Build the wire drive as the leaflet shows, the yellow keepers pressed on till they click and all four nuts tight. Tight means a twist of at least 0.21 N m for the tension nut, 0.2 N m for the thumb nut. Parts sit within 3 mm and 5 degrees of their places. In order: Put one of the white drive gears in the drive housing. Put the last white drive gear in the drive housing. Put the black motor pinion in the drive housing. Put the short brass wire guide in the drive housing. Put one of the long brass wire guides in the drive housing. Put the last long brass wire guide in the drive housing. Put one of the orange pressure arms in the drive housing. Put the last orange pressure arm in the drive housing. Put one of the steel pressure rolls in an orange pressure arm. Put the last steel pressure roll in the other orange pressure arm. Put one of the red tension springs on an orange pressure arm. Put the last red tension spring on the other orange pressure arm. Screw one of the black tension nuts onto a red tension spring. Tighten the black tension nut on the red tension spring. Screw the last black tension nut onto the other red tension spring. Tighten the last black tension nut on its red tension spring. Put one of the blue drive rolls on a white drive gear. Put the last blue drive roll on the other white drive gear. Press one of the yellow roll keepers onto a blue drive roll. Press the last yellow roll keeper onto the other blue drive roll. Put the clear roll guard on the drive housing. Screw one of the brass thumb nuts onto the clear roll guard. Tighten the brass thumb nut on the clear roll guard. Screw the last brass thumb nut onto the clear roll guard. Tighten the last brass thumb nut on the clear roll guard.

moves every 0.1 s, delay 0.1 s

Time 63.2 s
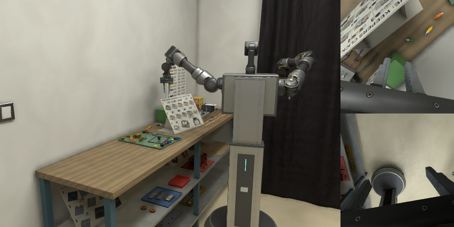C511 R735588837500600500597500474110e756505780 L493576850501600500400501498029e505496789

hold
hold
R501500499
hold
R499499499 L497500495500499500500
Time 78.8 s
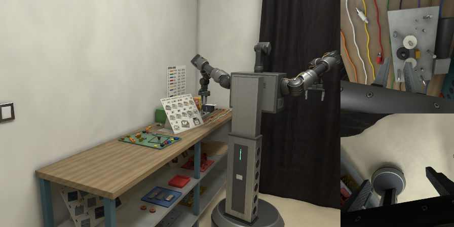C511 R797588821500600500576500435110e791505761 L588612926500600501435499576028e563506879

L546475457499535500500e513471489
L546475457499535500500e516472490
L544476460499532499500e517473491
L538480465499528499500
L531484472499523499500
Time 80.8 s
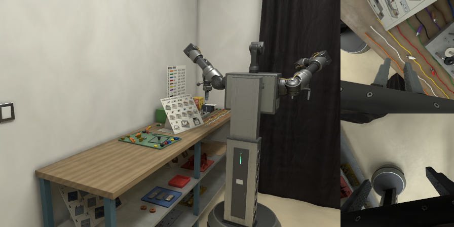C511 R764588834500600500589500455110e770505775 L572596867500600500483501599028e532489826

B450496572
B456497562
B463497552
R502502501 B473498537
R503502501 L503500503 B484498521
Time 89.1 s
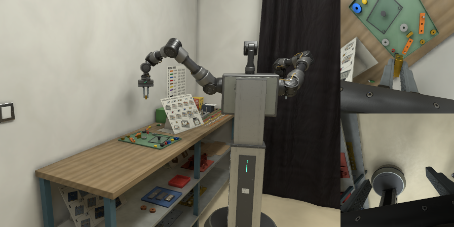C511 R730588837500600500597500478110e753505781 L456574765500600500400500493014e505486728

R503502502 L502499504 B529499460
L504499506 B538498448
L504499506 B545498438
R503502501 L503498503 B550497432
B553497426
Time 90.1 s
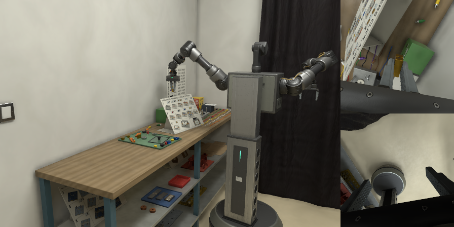C511 R793589823500600500578500438110e790505761 L516574878500600499407500536014e545485825

B530498456
R498498498 L497499496 B520499472
B510499486
R496497500 L495500496
hold
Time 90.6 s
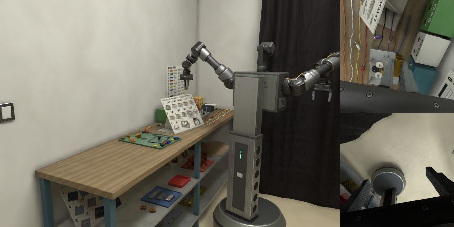C511 R808589815500600500571500429110e797505755 L538574900499600500412500547014e558485841

hold
L501499500
hold
hold
hold
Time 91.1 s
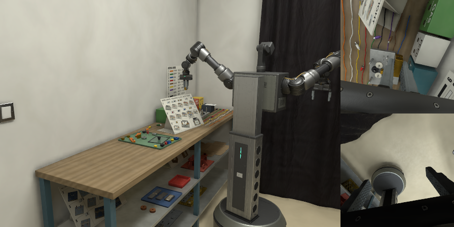C511 R808588815500600500571500429110e796505755 L538574900500600500412500547014e558486841

hold
hold
hold
L508504510 B500500500
L516512521500499500500
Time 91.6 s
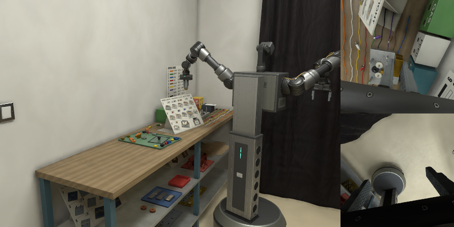C511 R807588815500600500570500429110e796505755 L538574900500600500412500547014e558486842

L526526532500498500500
L533538537500497500500
L538545536500497500500
L540547531
L535553522501498500500
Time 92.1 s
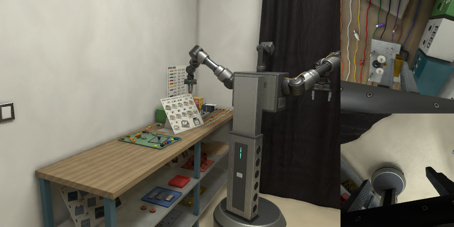C511 R807588815500600500570500429110e796505755 L552590916500600499410500543014e555497859

L527558513
L516558507
L508550504
L503537501500499500500
L503522500
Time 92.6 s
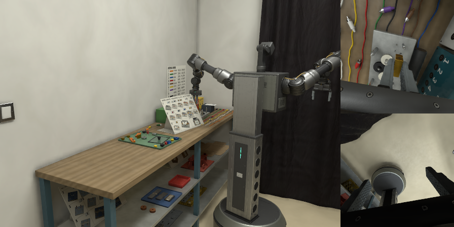C511 R807588815500600500571500429110e796505755 L562617922500600500409500542014e552513871

L502509499
L501502499
hold
hold
hold
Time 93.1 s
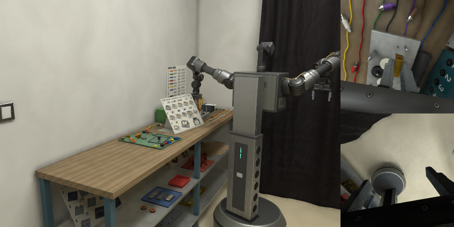C511 R807588815500600500570500429110e796505755 L563621922500600500409500542014e552515872

L500511500
L501523499
L501533499
L500535500
L500528500
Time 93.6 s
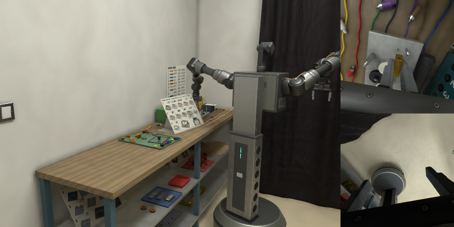C511 R807588815500600500570500429110e796505755 L563630921500600500409500542014e552522876

L500520500
L500512499
L501509499
L500507500
hold
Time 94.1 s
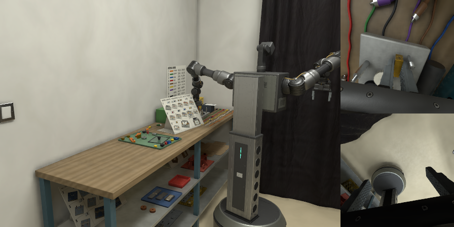C511 R807588815500600500570500429110e796505755 L563639921500600500409500541014e552526878

hold
hold
L499501500500500500510
hold
hold
hold
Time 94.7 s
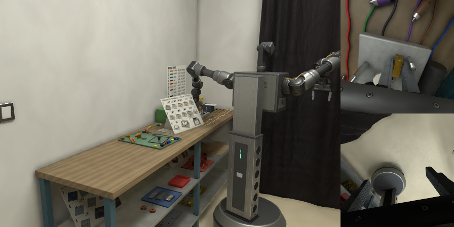C511 R807588815500600500570500429110e796505755 L563640921500600500409500542024e552526878

L500498500
L501488500
L500475500500500500504
L499458500
L498446499500502500500
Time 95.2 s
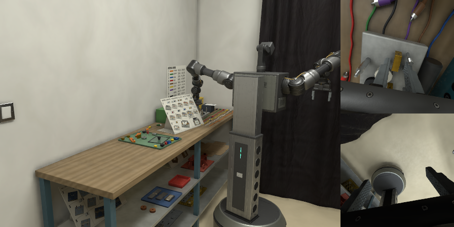C511 R807588815500600500570500429110e796505755 L563631922500600500409500542028e552521875

L494438500500505500500
L489437501500508500500
L485437500500511500500
L482440498499514500500e513461481
L479441492499518500500e515460479
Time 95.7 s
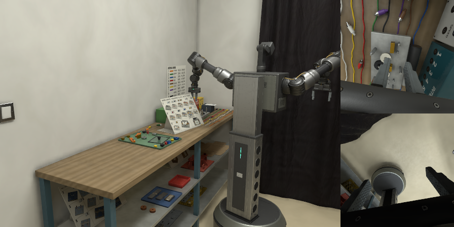C511 R807588815500600500570500429110e796505755 L557600921500600500416499555028e555502864

L479445486499520500500e515463476
L483452482500519499500e513468475
L488462481500516499500
L493474485500511500500
L497485491500507500500
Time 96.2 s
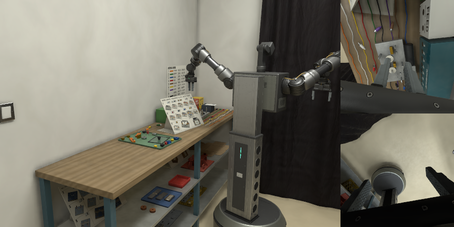C511 R807588815500600500570500429110e796505755 L550578914500600500435500576028e561487853

L499493496
hold
hold
hold
hold
B498500503
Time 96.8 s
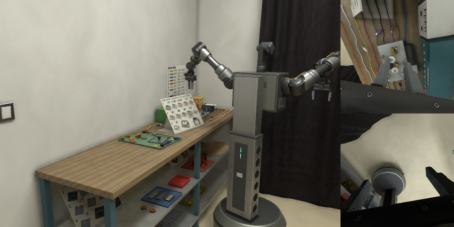C511 R807588815500600500570500429110e796505755 L549577913500600500437500578028e561486852

B490500514
B480499529
R496498499 L495500497500500500500 B469499544
B461498553
R496497498 L495500496 B453498563
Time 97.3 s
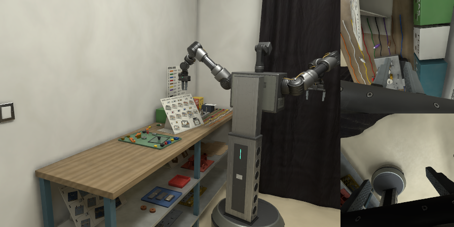C511 R793588824500600500578500438110e788505763 L525577891500600500429500570028e544486832

B448497572
R500500499 L500499498 B447497575
B448496575
B450497572
B455497563
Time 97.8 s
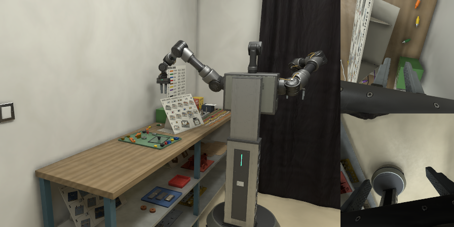C511 R755588836500600500592500461110e767505776 L479577829500600500413500549028e514486778

R502500500 B463498552
B471499541
L504498503 B482499524
R504502502 L504499505
hold
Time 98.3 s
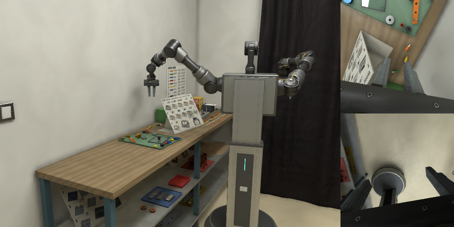C511 R737588836500600500596500472110e757505780 L464576796500600501407500538028e505486750

R503502502 L502500505
hold
L499500498
hold
hold
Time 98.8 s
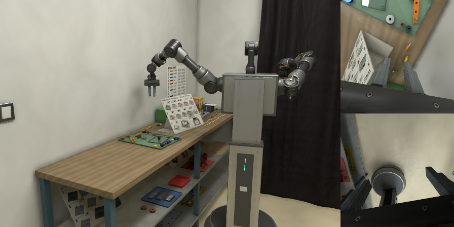C511 R738588837500600500596500472110e757505780 L464577797500600500407500538028e505486751

hold
hold
hold
hold
L497508493500501500500
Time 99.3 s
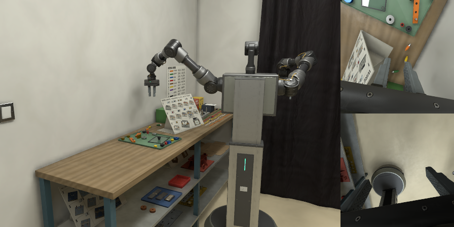C511 R738588837500600500596500472110e757505780 L465577798500600500407500538028e505486750

L493519487
L488533478500502500500
L484542471500503500500
L483548466500504500500
L482549465500504500500
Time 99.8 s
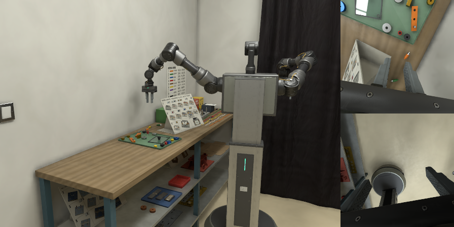C511 R738588837500600500596500472110e757505780 L459593786500600500409500542028e498494745

L482550465500504500500
L482549465500504501500
L483550465500504501500
L482549465500503501500
L482549466500503500500
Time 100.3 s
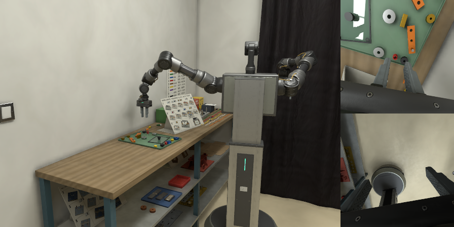C511 R738588837500600500596500472110e757505780 L450618769500600500412500548028e491509739

L482547466500503500500
L485541471500503501500
L488534476499503501500
L492524483
L495514489
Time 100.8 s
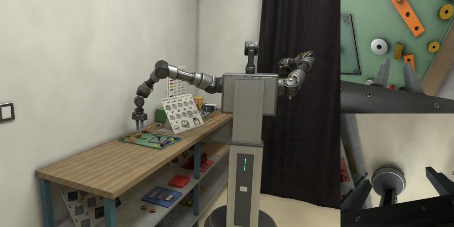C511 R738588837500600500596500472110e757505780 L443637756501600500415501552028e485523737

L498506495
hold
hold
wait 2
L499507499
L499514498501500500500
